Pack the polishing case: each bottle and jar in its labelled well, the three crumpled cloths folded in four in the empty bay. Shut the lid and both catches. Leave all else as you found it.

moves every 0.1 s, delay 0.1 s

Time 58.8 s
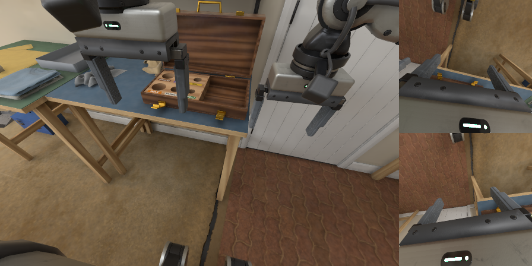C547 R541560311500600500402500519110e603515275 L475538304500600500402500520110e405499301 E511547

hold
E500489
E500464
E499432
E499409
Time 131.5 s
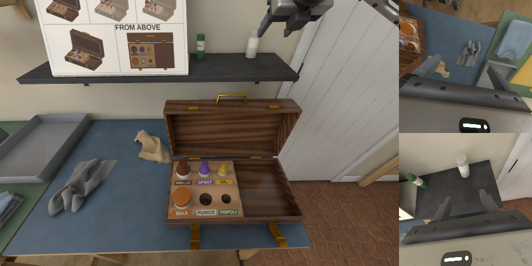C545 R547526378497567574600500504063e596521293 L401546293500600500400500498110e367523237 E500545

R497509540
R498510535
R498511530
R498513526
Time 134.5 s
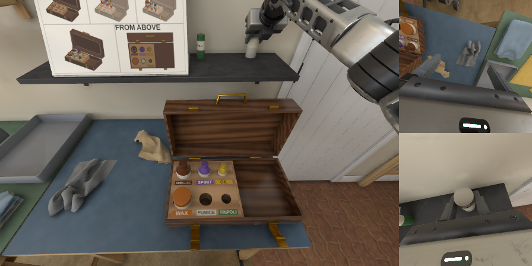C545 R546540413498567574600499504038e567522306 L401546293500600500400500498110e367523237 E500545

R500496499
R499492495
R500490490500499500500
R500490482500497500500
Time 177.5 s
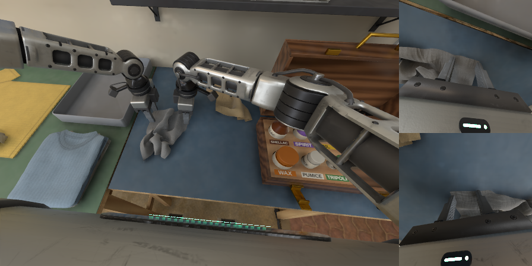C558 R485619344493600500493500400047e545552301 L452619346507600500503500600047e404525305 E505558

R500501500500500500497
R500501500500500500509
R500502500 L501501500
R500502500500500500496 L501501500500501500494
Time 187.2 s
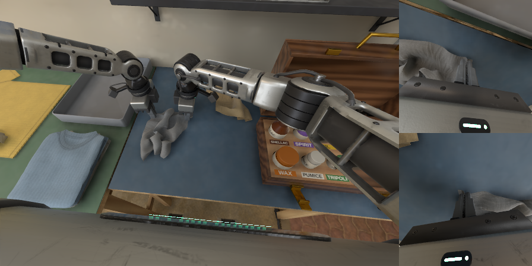C558 R485619343493600500493500400002e546552301 L452618345507600500504500600002e403525304 E505558

R506478493 L499478496499502500500
R505476492 L499476495500502500500
R505475492500501500500 L499475494500502500500e493485494
R507474492 L500474494500502500500e494484494
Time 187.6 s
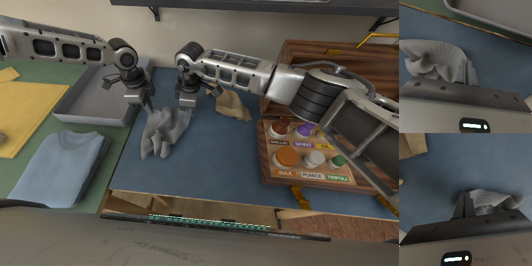C558 R487609340493600501492500400002e553549302 L451609343507600499507500600002e400521302 E505558

R509472491 L502472493e493485493
R511470491 L504470492500501500500e494486493
R513468490 L505468491e495485493
R514468489 L506468490e497485494
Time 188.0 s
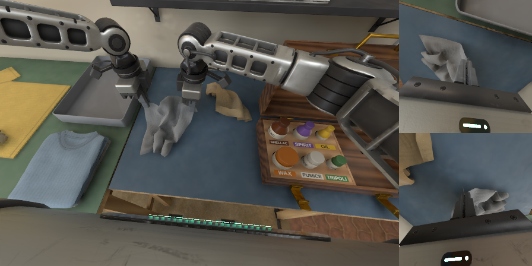C558 R491597337493600501491500400002e559544303 L452596340507600500509500600002e397514299 E505558

R513467489 L506467490
R513467489 L506467490
R514468489 L506467490
R514468490 L507468491499500500500
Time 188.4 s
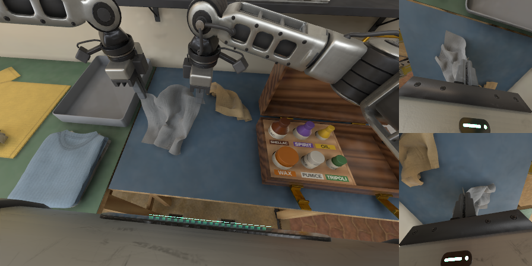C558 R497582332493600501491501400002e567538304 L455582336507600500509500600002e395508295 E505558

R513468491 L507468492
R512468493e510480499 L508468493e503484496
R512469495e511471499 L508469495e504484497
R512470495e512465497 L508470496e505486498
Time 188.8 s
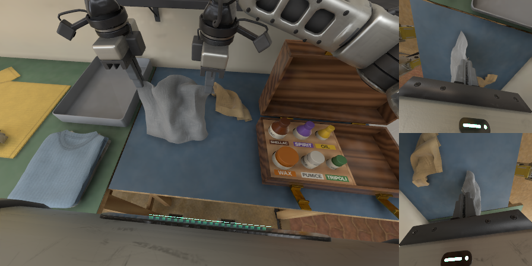C558 R503568328493600501491500400002e573531303 L458567332507600499509500600002e395502293 E505558

R512470496e512464495 L508470496e505488498
R511472496499500500500e510466494 L508471497e506488498
R510474497e508470493 L508475497
R507480498e505477494 L506481498
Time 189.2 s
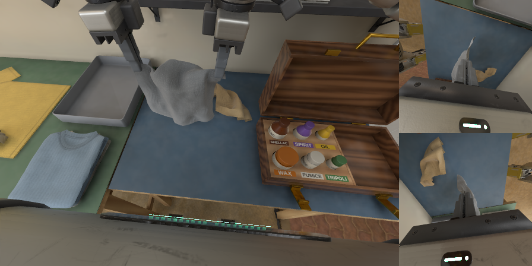C558 R508555326493600501491500400002e578516301 L461554331507600499509500600002e397496292 E505558

R504487498e504484495 L503487499
R503493499e502491497 L502493499
L501497500
hold
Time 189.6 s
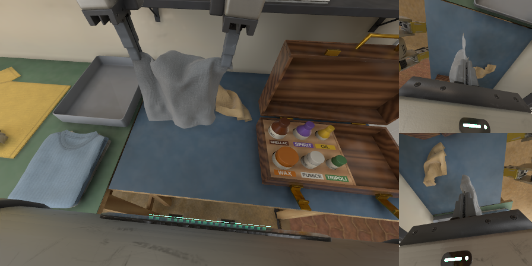C558 R510548325493600500491500400002e580508299 L463548330507600499509501600002e399493292 E505558

hold
hold
hold
hold
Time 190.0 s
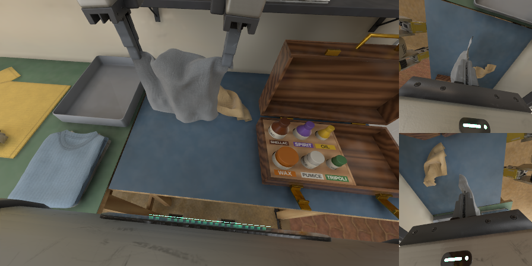C558 R511548325493600500491500400002e580508299 L463548330507600499509501600002e399493292 E505558

hold
hold
hold
hold
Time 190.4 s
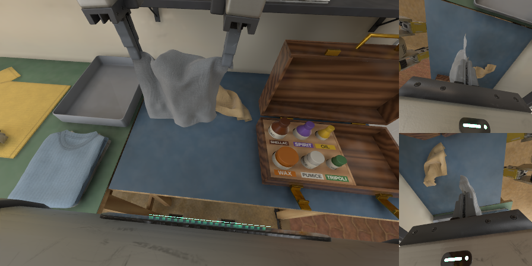C558 R511548325493600500491500400002e580508299 L463548330507600499509501600002e399493292 E505558

hold
hold
hold
hold
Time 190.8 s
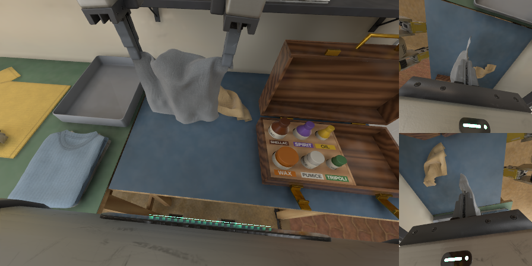C558 R510548325493600500491500400002e580508299 L463548330507600499509501600002e399493292 E505558

hold
hold
hold
hold
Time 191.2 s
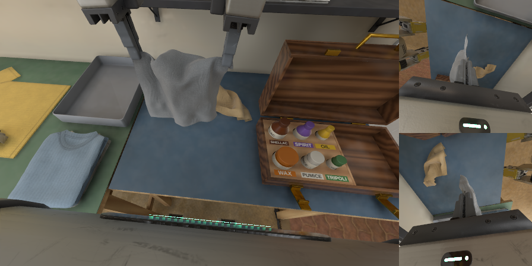C558 R510548325493600500491500400002e580508299 L463548330507600499509501600002e399493292 E505558

hold
hold
hold
hold
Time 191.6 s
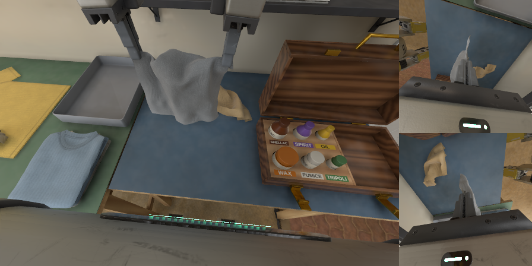C558 R510548325493600500491500400002e580508299 L463548330507600499509501600002e399493292 E505558

hold
hold
hold
R500501501 L499501500
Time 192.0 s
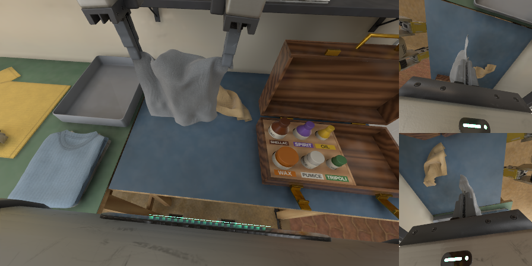C558 R510548325493600500491500400002e580508299 L463548330507600499509501600002e399493292 E505558

R500502502 L499503501
R500505502 L497505503
R501507503 L495507504
R501509504 L494510505
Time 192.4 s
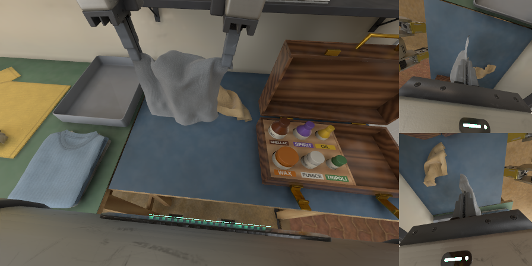C558 R510549326493600500491500400002e580509299 L462549330507600499509501600002e398494292 E505558

R501510506500501500500 L494511506
R501511506 L493511506
R501510505501500500500 L493511506501500500500
R501509504 L494510505
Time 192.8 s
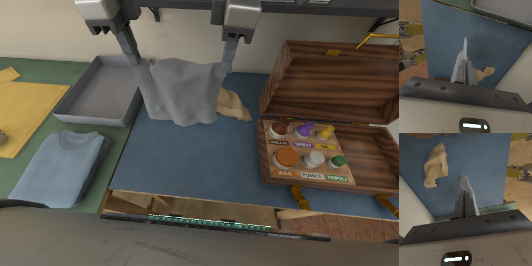C558 R511554328493600500490500400002e580511299 L460554333507600499509501600002e397496292 E505558

R501508504 L495508504
R501505504 L497506503
R501503502 L498504502
hold
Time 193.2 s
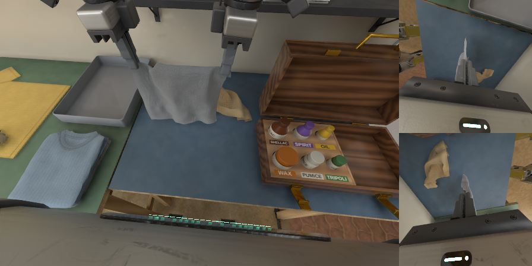C558 R511557330493600501491500400002e580513300 L458557335507600500509500600002e396499292 E505558

hold
hold
hold
hold
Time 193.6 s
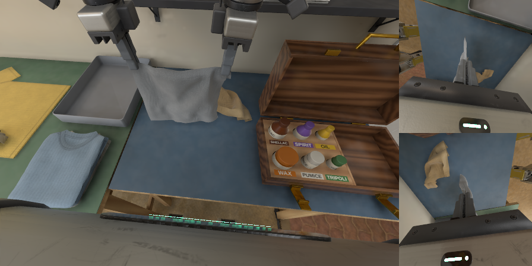C558 R512558330493600501491500400002e580513300 L457558335507600500509500600002e396499292 E505558

hold
hold
hold
hold
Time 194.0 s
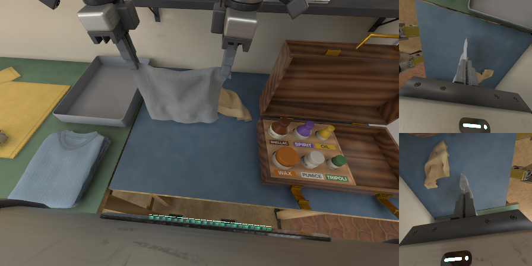C558 R512557330493600501491500400002e580513300 L457558335507600500509500600002e396499292 E505558

hold
hold
hold
hold
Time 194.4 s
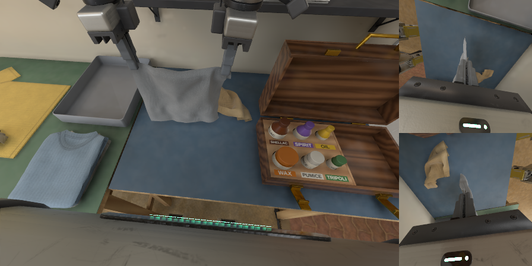C558 R512557330493600501491500400002e580513300 L457558335507600500509500600002e396499292 E505558

hold
hold
hold
hold
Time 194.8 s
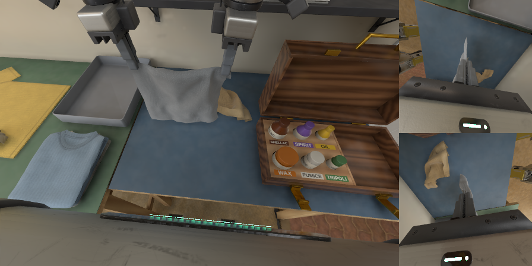C558 R512557330493600501491500400002e580513300 L457558335507600500509500600002e396499292 E505558

hold
hold
hold
hold
Re500506501
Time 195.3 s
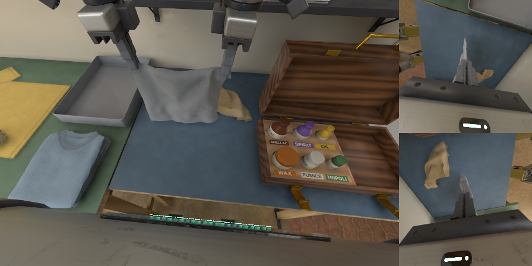C558 R512557330493600501491500400002e580513300 L457558335507600500509500600002e396499292 E505558

Re499510502
Re498515503
R500502501 L500501501
R500504501 L500504501
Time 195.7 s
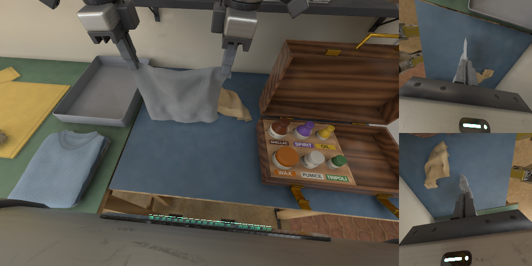C558 R512557330493600501491500400002e580517300 L457558335507600500509500600002e396499292 E505558

R500508501 L499508502
R501512502 L499512502
R502515503 L500515503
R502517502 L500517503
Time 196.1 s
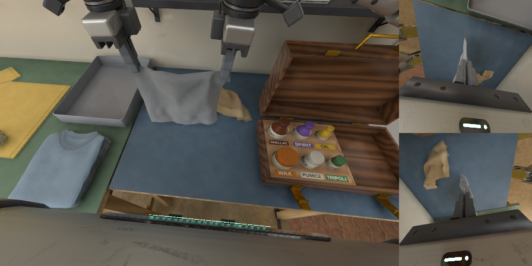C558 R512561331493600501491500400002e580519301 L457561336507600500509500600002e396500293 E505558

R501518501 L499517502e500505502
R500516499 L499516499500500499500e499503500
R500514495 L499514495
R500512490 L499512491
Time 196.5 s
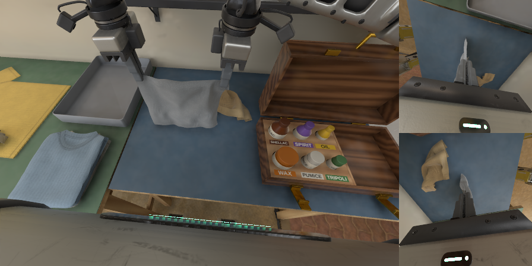C558 R512568331493600501491500400002e581523301 L457568336507600499509500600002e396502294 E505558

R499512487 L499512487
R498512486 L499511486
R498511487e502501499 L498511487
R499511487e503505498 L499511487
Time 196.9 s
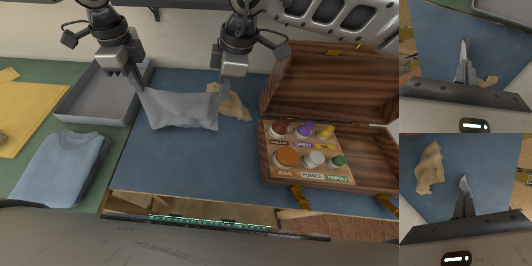C558 R512574326493600501491500400002e583526300 L456573331507600500509500600002e393504293 E505558

R499512487499500500500e501527498 L499512486
R498512486e493556496 L499512486
R498512487500500500500e488565492 L498512487
R499512488e488553490 L498512487
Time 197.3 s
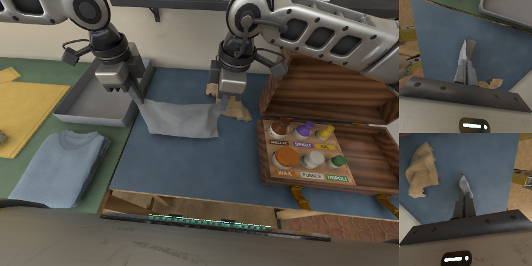C558 R511579320493600500491500400002e582538299 L456579325508600500509500600002e391506291 E505558

R499512487e490540489 L499512487
R499512486e491532489 L499512487
R499512487e492527489 L499512487
R499513487e494523489 L499512487
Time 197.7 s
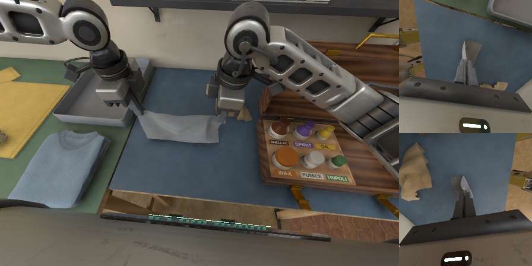C558 R511584314493600501491500400002e578558294 L455584320508600500509500600002e389508290 E505558

R498513487e495521489 L498512487
R498512487e495519489 L498513487
R498513488e497517489 L499513488
R499513488e499514490 L499512488
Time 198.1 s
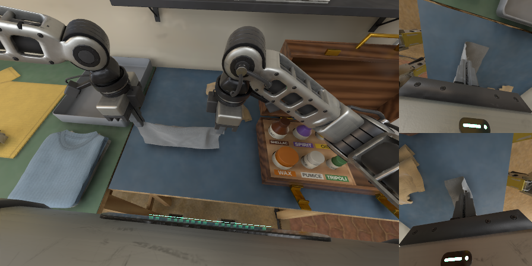C558 R510589309493600501491500400002e576567289 L455590314508600500509500600002e387510289 E505558

R500513488e500513490 L499512487e496512499
R499513488e500513489 L499512487e495514498
R499513488e500513488 L499513487
R499513487e500512488 L499512487
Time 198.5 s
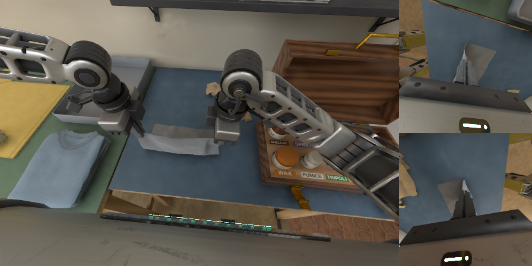C558 R510595303493600501490500400002e575573284 L454595308508600500509500600002e386515288 E505558

R499513488e500511489 L499512488
R498511490e499510490 L499512490e498510500
R499510495e500507492 L499511496e499512501
R500510502e501504496 L500511504e501510503
